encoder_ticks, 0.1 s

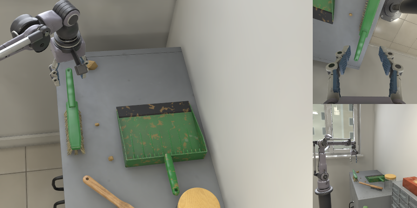R joints -34 3 91 0 90 107, 338 223 207, 0 -1 -100, -96 -28 0, 62. Camera 314 -529 1200, 20 53 -82, 98 -18 13
1665,2085,3088,2044,3075,3270,62

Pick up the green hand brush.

1624,2134,3142,2042,3071,3453,62
